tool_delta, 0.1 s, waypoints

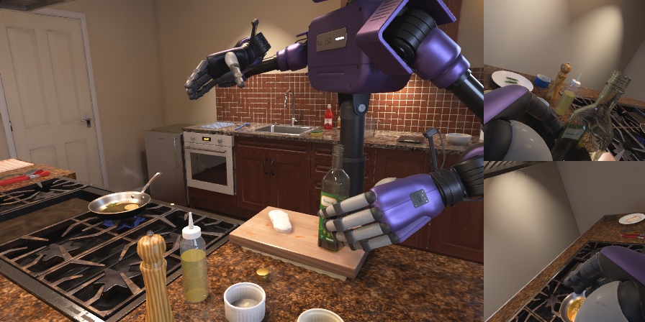R -104 36 1301, -9 58 -81, -99 4 14, 168, tips 26 -19 216, 37 182 218, 7 183 219, -22 184 213, -49 181 180. L 240 362 827, -65 47 60, 68 2 73, 55, tips 27 -42 218, 37 -123 220, 7 -123 220, -21 -118 213, -48 -119 191. Camera 504, -1 25 97, 100 3 0

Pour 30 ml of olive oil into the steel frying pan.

R500500501t500500500 L499500500500498499486t502465491i499520495m500512497r500504499l500500500
